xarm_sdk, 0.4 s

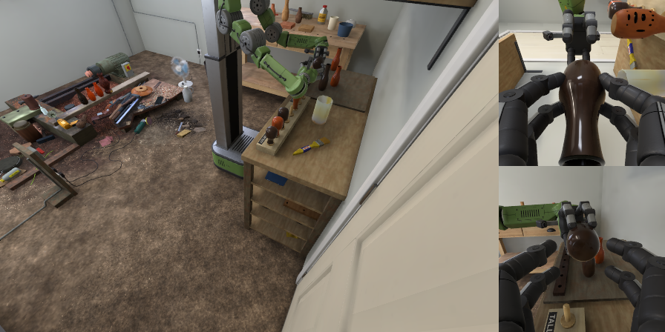R 493 -81 1055, 2 100 -1, 100 -2 0, 55, tips 18 -35 147, 18 36 147, -18 36 147, -18 -35 147. L 495 9 1053, 25 -97 -3, 0 3 -100, 34, tips 19 25 146, 18 -25 146, -18 -24 146, -18 25 146. Base. Camera 721 -1198 1514, -31 59 -75, 88 48 1
right.set_servo_cartesian([493.2, -81.0, 1055.1, -162.4, -89.1, 71.3])
right.set_gripper_position(371)
right.move_thumb(18.1, -35.4, 146.5)
right.move_index(18.4, 35.7, 146.6)
right.move_middle(-18.4, 36.0, 146.6)
right.move_ring(-18.4, -35.3, 146.6)
left.set_servo_cartesian([495.4, 9.0, 1052.9, -91.7, 0.5, -165.6])
left.set_gripper_position(229)
left.move_thumb(19.2, 24.7, 145.6)
left.move_index(18.4, -25.2, 145.8)
left.move_middle(-18.4, -23.5, 145.6)
left.move_ring(-18.4, 25.0, 145.7)
base.move(0.0, 0.0, 0.0)

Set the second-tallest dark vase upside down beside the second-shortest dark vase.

right.set_servo_cartesian([493.5, -71.5, 1054.8, -143.5, -89.6, 52.5])
right.set_gripper_position(370)
right.move_thumb(18.2, -36.0, 146.5)
right.move_index(18.4, 35.9, 146.5)
right.move_middle(-18.4, 36.4, 146.6)
right.move_ring(-18.4, -35.6, 146.6)
left.set_servo_cartesian([492.4, 6.3, 1055.9, -90.1, 0.1, -166.0])
left.set_gripper_position(128)
left.move_thumb(18.8, 1.4, 136.3)
left.move_index(19.4, 9.7, 130.7)
left.move_middle(-18.4, 8.5, 131.6)
left.move_ring(-17.9, -9.5, 130.9)
base.move(0.0, -0.1, 0.0)
